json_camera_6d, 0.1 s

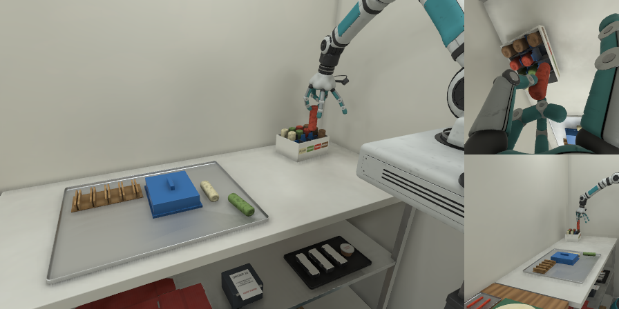R 356 -200 1193, -9 83 55, -71 33 -62, 95, tips 0 -25 146, 111 -36 130, 69 95 129, -14 20 147, 20 6 93. Base. Camera 1375, 0 -92 -39
{"arm": {"position": [0.356, -0.200, 1.193], "rotation": [0.697, 0.446, -0.561, -0.711, 0.331, -0.621], "gripper": 0.095, "thumb": [0.000, -0.025, 0.146], "index": [0.111, -0.036, 0.130], "middle": [0.069, 0.095, 0.129], "ring": [-0.014, 0.020, 0.147], "little": [0.020, 0.006, 0.093]}, "base": [0.000, 0.000, 0.000]}

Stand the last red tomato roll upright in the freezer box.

{"arm": {"position": [0.376, -0.207, 1.213], "rotation": [0.748, 0.436, -0.501, -0.654, 0.358, -0.666], "gripper": 0.081, "thumb": [0.000, -0.021, 0.144], "index": [0.111, -0.037, 0.129], "middle": [0.069, 0.095, 0.129], "ring": [-0.011, 0.013, 0.144], "little": [0.020, 0.006, 0.093]}, "base": [0.000, 0.000, 0.000]}
